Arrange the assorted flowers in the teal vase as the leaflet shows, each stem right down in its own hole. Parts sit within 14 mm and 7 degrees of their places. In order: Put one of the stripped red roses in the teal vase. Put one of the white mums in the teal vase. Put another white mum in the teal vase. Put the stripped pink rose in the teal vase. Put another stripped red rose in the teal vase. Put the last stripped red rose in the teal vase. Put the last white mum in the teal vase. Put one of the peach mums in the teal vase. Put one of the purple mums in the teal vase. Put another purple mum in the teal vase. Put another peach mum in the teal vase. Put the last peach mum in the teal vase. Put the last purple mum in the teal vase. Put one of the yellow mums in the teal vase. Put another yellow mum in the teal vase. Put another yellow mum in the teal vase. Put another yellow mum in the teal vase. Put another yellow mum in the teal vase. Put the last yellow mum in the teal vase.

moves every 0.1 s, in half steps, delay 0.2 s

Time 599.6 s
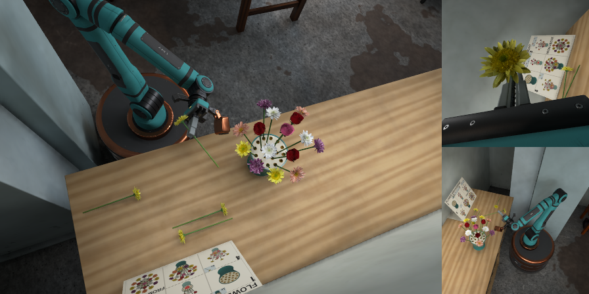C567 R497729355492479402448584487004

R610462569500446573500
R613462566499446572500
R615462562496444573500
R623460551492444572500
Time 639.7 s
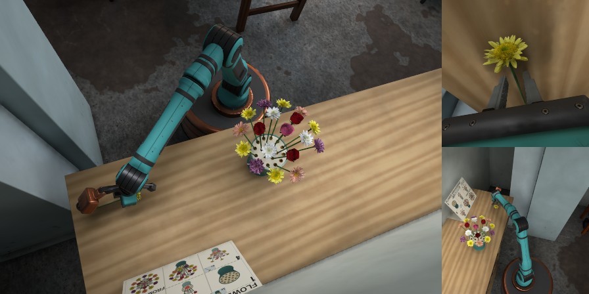C567 R432786307469594489535501406028

R499502502
hold
hold
hold
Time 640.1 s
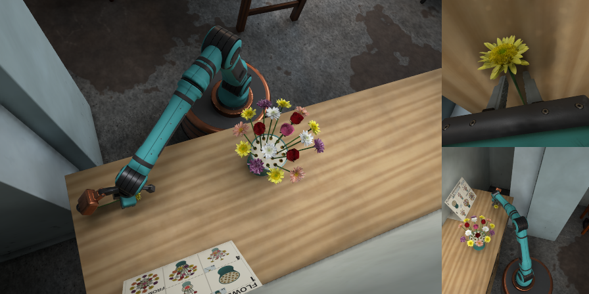C567 R431790307469594489535500406028

R501498503498500499479
hold
hold
hold
hold
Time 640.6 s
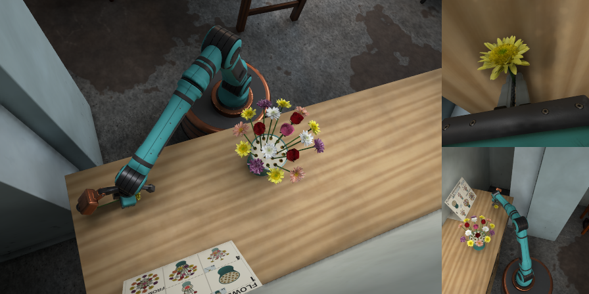C567 R431790307469594488535500406004

hold
R501470503
R503438502502498501500
R513398502512486508500
R528370502524474512500
R545352502539460517500
